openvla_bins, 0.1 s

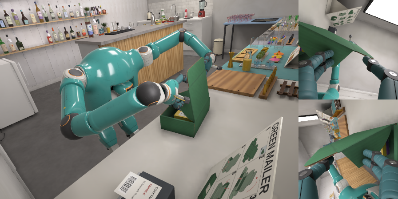R 135 -33 705, 59 -7 81, -24 94 25, 65, tips 0 -41 145, 12 41 147, -12 41 147. L 262 -143 876, -44 43 -79, 13 -84 -53, 65, tips 0 42 145, 12 -40 146, -12 -40 146. Base. Camera 1326, -11 -88 -47

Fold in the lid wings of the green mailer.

126 128 129 126 130 125 130 128 128 128 128 128 128 128 128 128 130 131 127 140 121 144 131 128 128 128 128 128 128 128 128 128 128 128 128
